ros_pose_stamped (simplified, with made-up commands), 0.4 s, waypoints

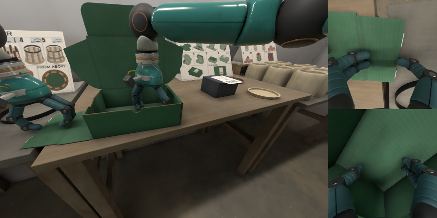R 514 -63 799, 1 0 -100, 73 69 1, 86, tips 0 -52 145, 12 51 146, -12 51 147. L 513 223 785, 0 -10 -100, 3 99 -10, 53, tips 0 38 131, 12 -32 132, -12 -32 132. Base. Head -15 31. Camera 189 -23 994, 83 -22 -51, -26 -97 0
right_pose: {position: {x: 0.5143, y: -0.0635, z: 0.7987}, orientation: {x: 0.395, y: 0.919, z: 0.003, w: 0.005}}
right_gripper: {position: 0.0860}
right_thumb: {thumb_x: 0.0000, thumb_y: -0.0523, thumb_z: 0.1453}
right_index: {index_x: 0.0115, index_y: 0.0507, index_z: 0.1465}
right_middle: {middle_x: -0.0115, middle_y: 0.0508, middle_z: 0.1466}
left_pose: {position: {x: 0.5132, y: 0.2232, z: 0.7847}, orientation: {x: 0.014, y: 0.999, z: -0.050, w: 0.000}}
left_gripper: {position: 0.0529}
left_thumb: {thumb_x: 0.0000, thumb_y: 0.0377, thumb_z: 0.1307}
left_index: {index_x: 0.0115, index_y: -0.0323, index_z: 0.1315}
left_middle: {middle_x: -0.0115, middle_y: -0.0324, middle_z: 0.1316}
base: {forward: 0.0000, left: 0.0000, turn_left: 0.000}
head: {pan: -0.263, tilt: 0.542}

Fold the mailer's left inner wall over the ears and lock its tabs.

right_pose: {position: {x: 0.5129, y: -0.0640, z: 0.7907}, orientation: {x: 0.395, y: 0.919, z: -0.004, w: 0.001}}
right_gripper: {position: 0.0863}
right_thumb: {thumb_x: 0.0000, thumb_y: -0.0506, thumb_z: 0.1463}
right_index: {index_x: 0.0115, index_y: 0.0550, index_z: 0.1467}
right_middle: {middle_x: -0.0115, middle_y: 0.0490, middle_z: 0.1467}
left_pose: {position: {x: 0.5133, y: 0.2151, z: 0.7968}, orientation: {x: 0.013, y: 1.000, z: -0.015, w: 0.000}}
left_gripper: {position: 0.0398}
left_thumb: {thumb_x: 0.0000, thumb_y: 0.0303, thumb_z: 0.1298}
left_index: {index_x: 0.0115, index_y: -0.0326, index_z: 0.1308}
left_middle: {middle_x: -0.0115, middle_y: -0.0327, middle_z: 0.1308}
base: {forward: 0.0000, left: -0.0001, turn_left: 0.000}
head: {pan: -0.261, tilt: 0.542}
